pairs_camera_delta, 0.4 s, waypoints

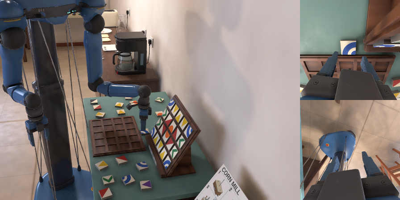R -552 201 1503, -4 87 49, -74 30 -60, 66. L -42 148 1781, -5 87 48, 5 49 -87, 66. Base. Camera 1059, 4 -87 -49

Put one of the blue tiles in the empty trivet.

R: position x=+0 y=+0 z=+0 | L: position x=+12 y=+2 z=+10 rotation rx=+0.8 ry=-9.7 rz=-5.5 | base forward=+0 left=+0 turn_left=+0.0
